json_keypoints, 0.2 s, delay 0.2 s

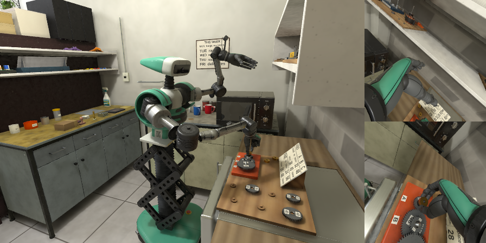R 516 1 923, 0 -1 -100, 17 98 -1, 20, tips 15 29 124, 23 64 125, 5 65 124, -10 40 61, -21 40 55. L 469 210 1399, 73 -55 -41, -59 -81 4, 96, tips 15 12 123, 21 -106 124, 4 -106 125, -13 -107 122, -28 -104 102. Base. Camera 593 -1080 1409, -39 88 -28, 92 40 -3
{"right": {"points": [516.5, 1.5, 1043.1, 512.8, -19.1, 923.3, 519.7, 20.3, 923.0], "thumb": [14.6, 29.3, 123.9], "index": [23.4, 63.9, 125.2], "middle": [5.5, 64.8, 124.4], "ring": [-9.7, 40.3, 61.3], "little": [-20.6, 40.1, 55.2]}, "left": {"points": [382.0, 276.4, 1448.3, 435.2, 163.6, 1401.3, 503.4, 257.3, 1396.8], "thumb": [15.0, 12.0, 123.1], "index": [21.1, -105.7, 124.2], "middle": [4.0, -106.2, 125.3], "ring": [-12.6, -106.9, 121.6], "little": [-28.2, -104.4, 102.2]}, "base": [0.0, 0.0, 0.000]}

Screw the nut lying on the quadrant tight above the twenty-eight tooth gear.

{"right": {"points": [517.6, -2.7, 1042.8, 515.3, -15.7, 922.9, 519.6, 8.5, 922.7], "thumb": [19.6, 64.4, 107.9], "index": [20.8, 44.4, 118.4], "middle": [5.5, 48.7, 117.4], "ring": [-9.6, 41.1, 56.7], "little": [-20.7, 40.1, 52.6]}, "left": {"points": [382.3, 276.5, 1448.1, 435.5, 163.7, 1401.1, 503.8, 257.4, 1396.6]}, "base": [0.0, 0.1, 0.000]}
